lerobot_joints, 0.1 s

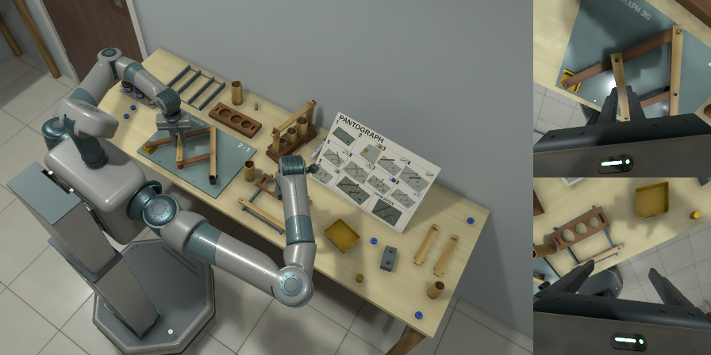R joints 99 87 -82 129 -79 103 -106, 389 -464 204, 0 0 -100, -50 -87 0, 128. L joints 80 33 -85 132 83 -96 -40, 428 112 75, 0 1 -100, 67 -74 0, 21. Torso joints 633. Base. Camera -244 -871 1534, 44 34 -83, 62 -78 0
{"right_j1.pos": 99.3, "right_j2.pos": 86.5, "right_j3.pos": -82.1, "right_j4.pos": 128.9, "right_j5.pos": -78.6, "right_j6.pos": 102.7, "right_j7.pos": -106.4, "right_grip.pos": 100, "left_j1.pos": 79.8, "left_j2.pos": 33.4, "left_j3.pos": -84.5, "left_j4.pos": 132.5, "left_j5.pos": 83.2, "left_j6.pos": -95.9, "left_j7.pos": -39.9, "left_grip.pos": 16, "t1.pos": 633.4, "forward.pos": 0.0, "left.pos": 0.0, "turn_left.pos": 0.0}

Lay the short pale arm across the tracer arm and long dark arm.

{"right_j1.pos": 99.3, "right_j2.pos": 86.6, "right_j3.pos": -82.1, "right_j4.pos": 128.9, "right_j5.pos": -78.6, "right_j6.pos": 102.7, "right_j7.pos": -106.4, "right_grip.pos": 100, "left_j1.pos": 79.6, "left_j2.pos": 33.3, "left_j3.pos": -84.6, "left_j4.pos": 132.5, "left_j5.pos": 83.0, "left_j6.pos": -95.8, "left_j7.pos": -39.5, "left_grip.pos": 0, "t1.pos": 633.5, "forward.pos": 0.1, "left.pos": -0.2, "turn_left.pos": 0.0}
